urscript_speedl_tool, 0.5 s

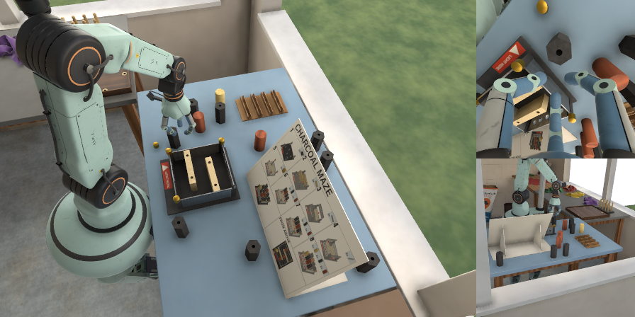R -187 812 650, -2 100 -6, 79 5 61, 31, tips 0 -23 147, 20 12 146, -20 12 146. Base. Camera 932, 1 84 55, 100 -1 0

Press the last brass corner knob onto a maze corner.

speedl(in_tool([0.122, -0.129, 0.078, 0.08, -0.01, 0.49]), a=5)
rq_move(199)
set_thumb([0.000, 0.000, 0.000])
set_index([0.000, 0.000, 0.000])
set_middle([0.000, 0.000, 0.000])
set_base([0.000, 0.000, 0.000])
